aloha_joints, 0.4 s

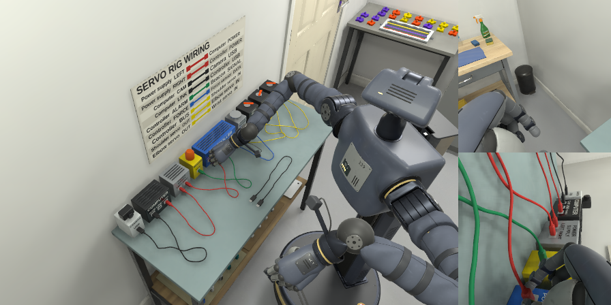R joints 4 76 -31 117 15 -37 11, 500 -409 44, 43 -50 -75, 76 65 0, 0, tips 15 36 124, 21 57 125, 6 45 63, -10 43 56, -22 42 51. L joints 143 72 -117 124 -98 68 -92, 500 261 382, 22 -41 -88, -91 -42 -3, 9, tips 16 -30 124, 15 -64 125, 6 -43 74, -10 -40 66, -22 -39 59. Torso joints 706. Base. Camera 703 581 1172, -18 -66 -73, -96 27 0
[2.491, 1.249, -2.045, 2.157, -1.703, 1.183, -1.601, 0.09, 0.016, -0.030, 0.124, 0.015, -0.064, 0.125, 0.006, -0.043, 0.074, -0.010, -0.040, 0.066, -0.022, -0.039, 0.059, 0.070, 1.328, -0.545, 2.038, 0.258, -0.648, 0.192, 0.00, 0.015, 0.036, 0.124, 0.021, 0.057, 0.125, 0.006, 0.045, 0.063, -0.010, 0.043, 0.056, -0.022, 0.042, 0.051, 0.706, 0.000, 0.000, 0.000]

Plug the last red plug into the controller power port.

[2.491, 1.250, -2.046, 2.157, -1.703, 1.183, -1.602, 0.10, 0.016, -0.030, 0.124, 0.015, -0.064, 0.125, 0.006, -0.043, 0.074, -0.010, -0.040, 0.066, -0.021, -0.039, 0.060, 0.075, 1.323, -0.548, 2.038, 0.262, -0.651, 0.185, 0.00, 0.015, 0.043, 0.122, 0.019, 0.050, 0.122, 0.006, 0.045, 0.063, -0.010, 0.043, 0.056, -0.022, 0.042, 0.051, 0.706, 0.000, 0.000, 0.000]
